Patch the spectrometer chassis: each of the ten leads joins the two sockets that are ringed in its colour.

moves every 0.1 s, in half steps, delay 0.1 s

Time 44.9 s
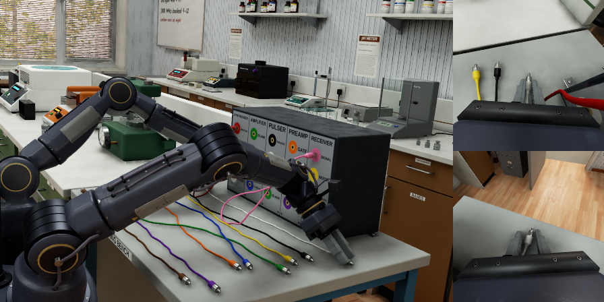C512 R578621528560570462446500416029e498554491 L492621660488570570599500516012e428546607

hold
R495500504
hold
hold
R495500503501500502471
hold
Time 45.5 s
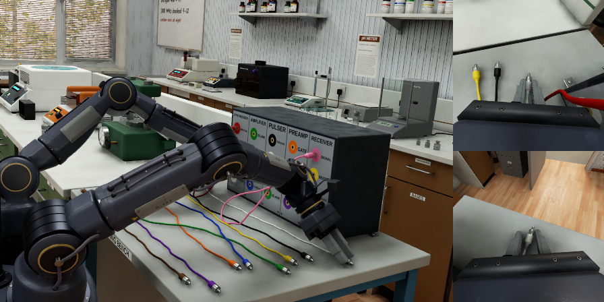C512 R578621528560570462446500416029e498554491 L492621660488570570599500516012e428546607

hold
hold
hold
hold
R495490498 L495488494
R485472496500498500500 L489466485500502500500
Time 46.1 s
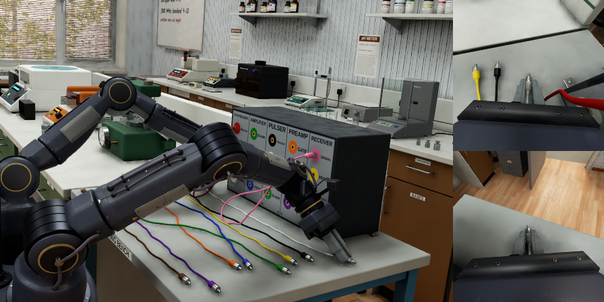C512 R577621529559571462446500416012e498553491 L492621659488571570599500516012e428545606

R473452495500496500500 L482440475499508498500
R464436494500494500500 L478418466497516495500e440444495
R459428497500492500500 L481412465496524491500
R453422500500490500500 L487416471495530489500
R452422505500488500500 L492424477495534489500
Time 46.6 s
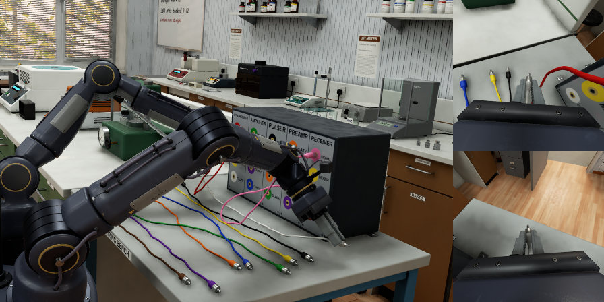C512 R569606528561571465451500413012e490541485 L488603652502572569600495502012e411531604

R451424509500486500500e466460469 L494430483495536489500
R449428515500482500500 L495436485495534489500
R448428520500482500500 L492434488495534489500
R443432529500480500500 L490434489495536489500
R443440538500478500500 L490436492495536489500
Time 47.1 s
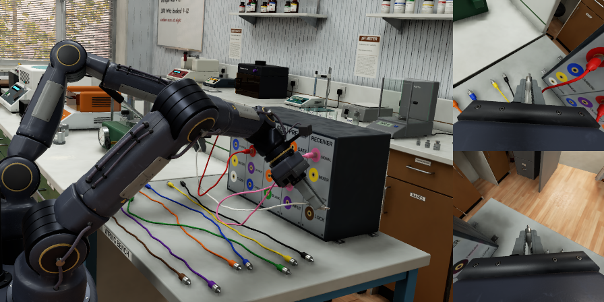C512 R556587532566571475464500407012e480531478 L486585648530573561594485471012e390522603

R442446547500476500500 L490436492495536489500
R445452552500476500500 L490438492493534490500
R446458560500474500500 L494442492493536490500
R448464568500472500500 L497448495495536489500
R450470574500470500500e500502515 L507458501495534489500
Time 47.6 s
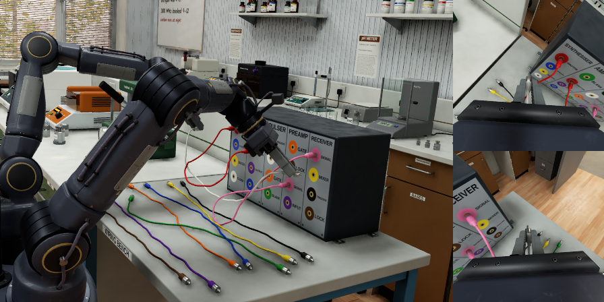C512 R542574544570571489485500401012e475526477 L484570646553572544580475445012e377520602

R452472577500468500500 L519470507495532489500
R454476581500468500500 L531480514497530488500
R456478582502470499500 L542490520498528490500
R459484583503470501500 L549502524497526493500
R463490586501468502500 L549512524497522493500
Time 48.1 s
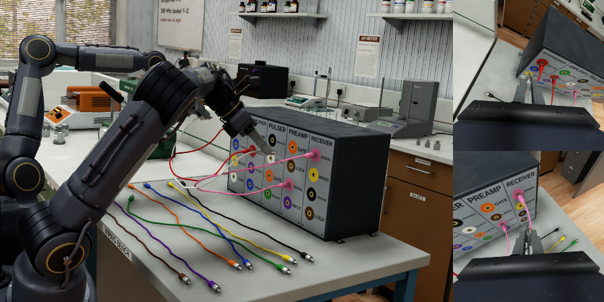C512 R530568566570570509513500401012e474527483 L491563649570568524558466426012e377523607

R467496586500468500500 L538526520497514495500
R469500585502470499500e518520544 L526544512501506497500
R474506582502472499500 L516564506502502499500
R487514572500476500500 L508584498e506524528
R499524564500480500500 L507598490e506530532
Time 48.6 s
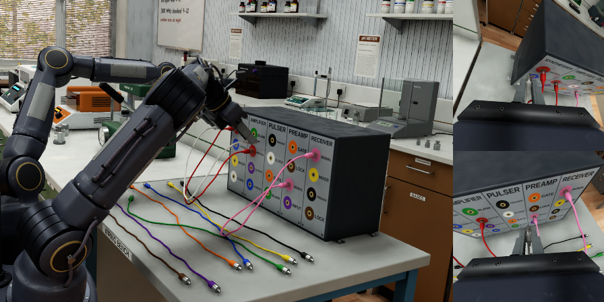C512 R522567589565571528540500408012e478531495 L500573654574565514548463421012e384530617

R513532556502486499500 L511602482e513530532
R523540545502490499500 L516596473e523526525
R530548537 L517594470e532520516
R532544527500496500500 L514578474e534514506
R528536518 L511560477e530512504
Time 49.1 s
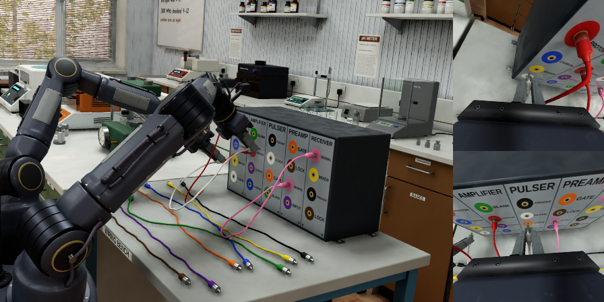C512 R526578605561571536551500414012e483540506 L505602649574565514548463421012e390537624

R522524510 L509538487e524512504
R517510508 L511516499e518510505
R509500505 L509502505e513508505
R503496501 Le505504502
L499496498
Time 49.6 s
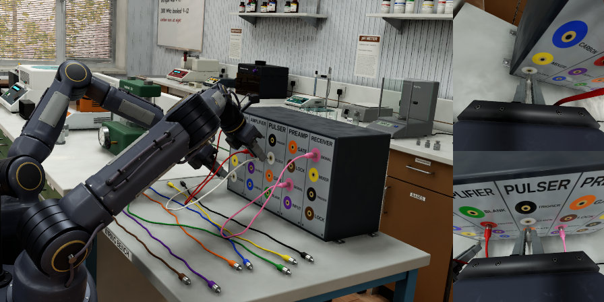C512 R531583608560571536552500415012e485543509 L507609648574566514548463421012e393539625

hold
hold
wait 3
R500500496 L500498496
hold
R498498496
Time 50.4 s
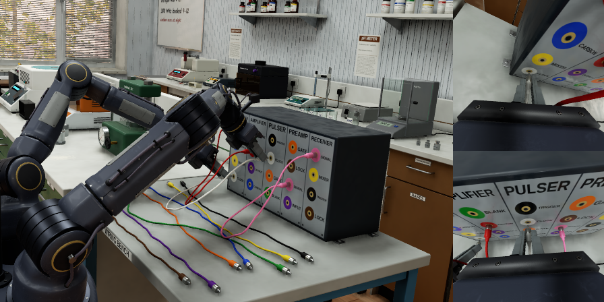C512 R532583608560571537552500415012e485543509 L508609648574566514548463421012e393539624

hold
hold
R502498499 L502498499
R505498502 L503498503
R509498505 L509498505
R513498505 L512498508
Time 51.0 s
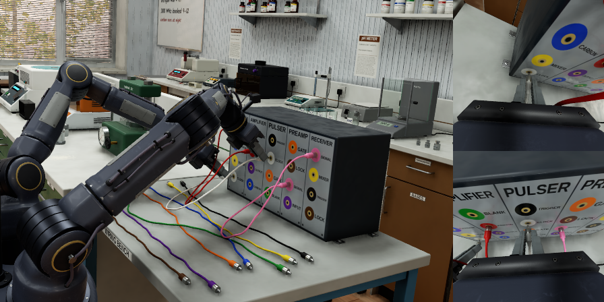C512 R533583609560571536552500415012e485544510 L509609648574566514548463421012e394539625

R516498506502500499500 L514498507
R517498508 L518500509
R523498511 L524500513
R528500513 L526500514
R528500513 L524498513
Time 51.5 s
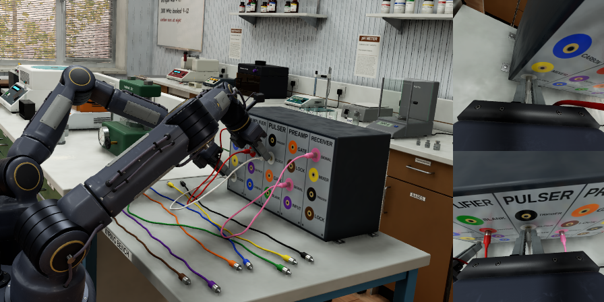C512 R534583610559573536552500414012e485546513 L511609650573567513548463421012e397543627

R526500512 L521498512
R513500505 L512498508
R502500499 L503498503
R501498497 L503498501
hold
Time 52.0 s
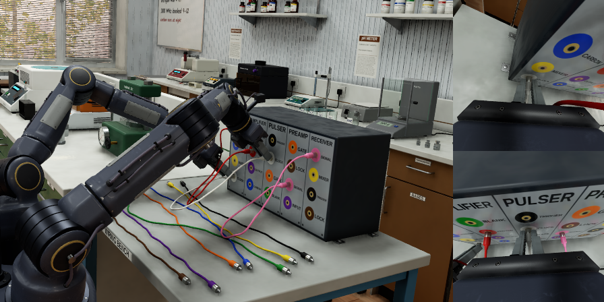C512 R535583610560571537552500415012e485546512 L511609650574566514548463421012e396542626

hold
R498498496 L500496500
R495498494 L497496497
L494496496
hold
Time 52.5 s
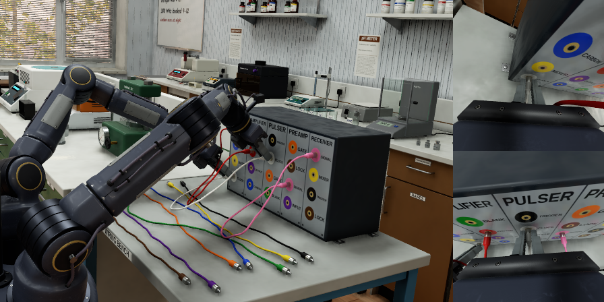C512 R535583610561570537552500415012e485545511 L511609650574566514548463421012e396541626

hold
R496496495500500500500 L497496497
hold
hold
R496496495
R496496495500500500513 L496496495500500500513
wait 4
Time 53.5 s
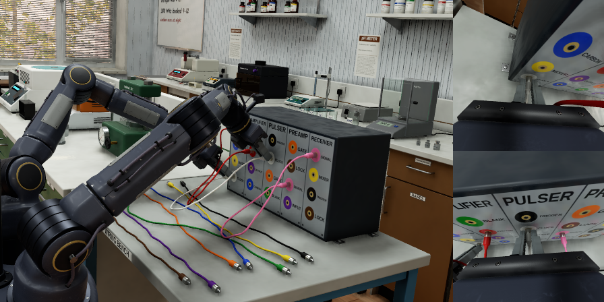C512 R535583610561570537552500415016e485545511 L511609650574566514548463421012e396541626

L499498498
R495494494 L492494497
R478476481498502501500 L472476493
R463456464498508501500 L448454489
R461440445500518500500 L432438486
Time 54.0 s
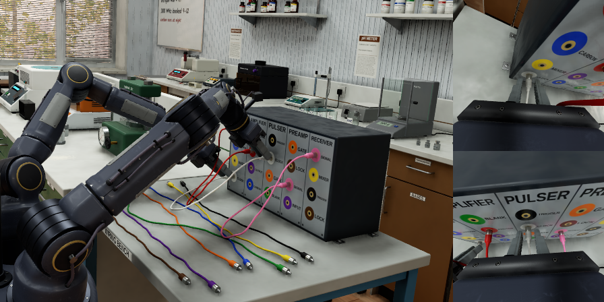C512 R532579608561571536551500414025e483541508 L507606649574565514548463421025e389537624

R474440424500526500500 L420430484
R494454410500532500500 L417428483501496502500
R515474405500536500500 L424436484502488504500
R530484402500538500500e496484462 L440448490502476508500
R535488404500536500500 L452460496503468512500
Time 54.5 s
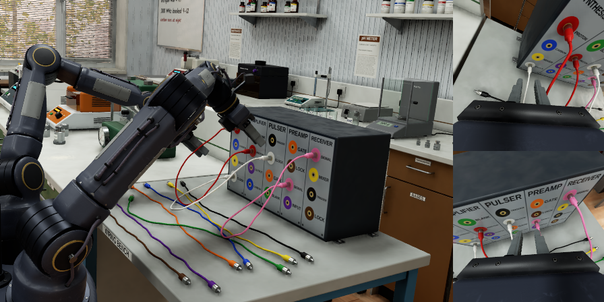C512 R529568587569570519526500404025e478531497 L486589645572566519554464424025e372524610

R538492405500536500500 L459462501505464511500
R534494407500538500500 L459466510505464511500
R533496410500538500500 L464466523505464511500
R536498411498536501500 L474472534505464511500
R536498411498536501500 L486482542505464511500
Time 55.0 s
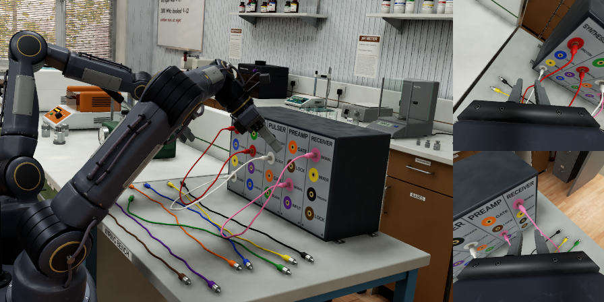C512 R539566562571570495492500400025e476529489 L476579649555572543579474444025e372519601

R536498411500538500500e507502481 L497494546505464511500
R536500411500538500500e509506482 L503508545505464511500
R537508414500536500500 L504522538505464511500
R535522418500536500500 L502536528505464511500
R527544430500536500500 L498542514505464511500
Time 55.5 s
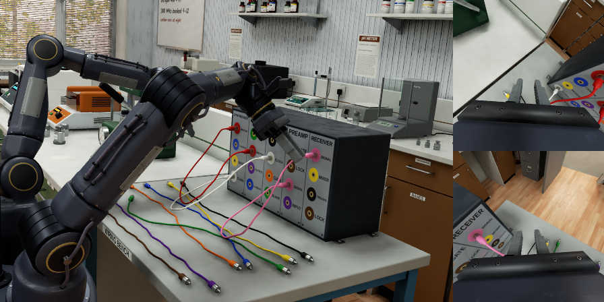C512 R550568539565571471459500409025e478529485 L476582660529574561595485473025e386523607

R515568456500536500500 L495544504505466511500
R506586480500536500500 L493546499505464511500
R497594495500538500500 L492548497505464511500
R495596503500536500500e540548548 L491550495504464509500
R494596505500530500500e538552544 L490552493504466509500
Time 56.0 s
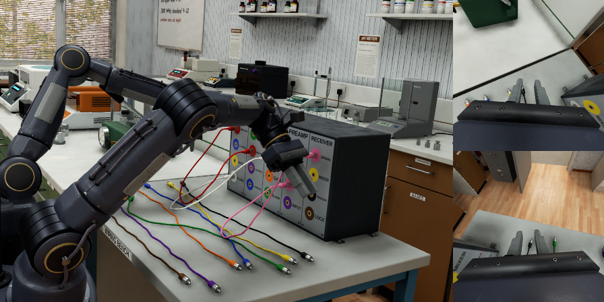C512 R553586531553571453433500426025e484535490 L475593662502573568600494503025e399528608

R494592505500524500500e534550539 L491558491504470509500
R496574506500514500500 L498558490503484505500
R497550503 L497546493501494502500
R498524501 L497524495
R497504499500500500500
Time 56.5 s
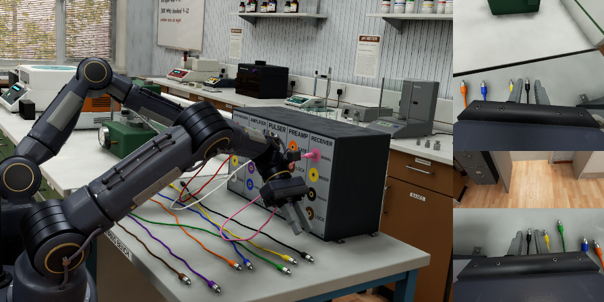C512 R552608532543571444421500439025e491545498 L474608660484571569597500523025e412534610

hold
hold
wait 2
R500498500 L500500500
hold
hold
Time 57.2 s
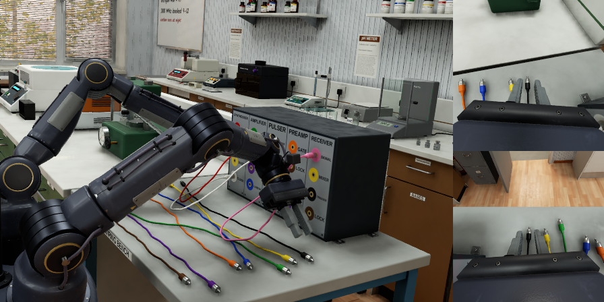C512 R552609533543571444421500439025e491546499 L474609660484571569597500523025e412535610

hold
R505516496 L496516506500502500500
R511534490 L497534512500504500500
R512546488 L496544515500506500500
R508544490 L496542511
R505536491 L496536506
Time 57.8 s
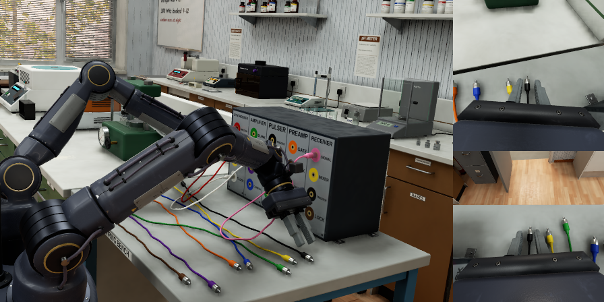C512 R554615531543571444421500439025e493548499 L474615662486571569598500520025e413537611

R503526492 L497526503
R500514496 L499512503
R497504499
hold
hold
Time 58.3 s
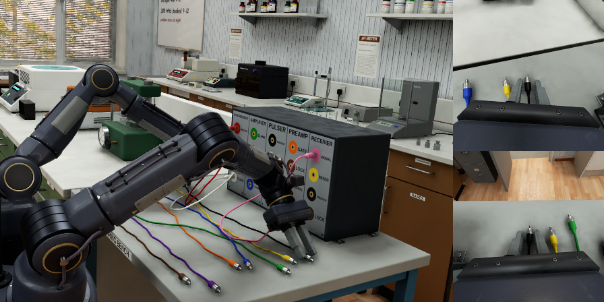C512 R555621530543571444421500439024e494550499 L473621663486571569598500520025e415539613

R497502499500500500476 L497500499500500500475
hold
hold
hold
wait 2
R494488501 L498490496
